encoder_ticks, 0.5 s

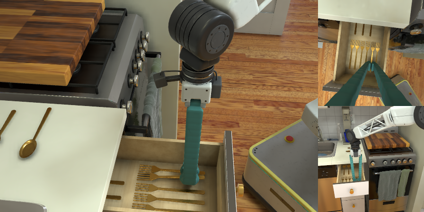R joints -2 26 92 0 62 41, 888 26 807, 0 0 -100, -63 -78 0, 0. Torso joints 178. Camera 1266 472 1539, -41 -63 -66, -84 54 -1
2028,2344,3091,2049,2758,2512,0,178

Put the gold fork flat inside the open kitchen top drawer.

2028,2346,3092,2049,2755,2511,0,178
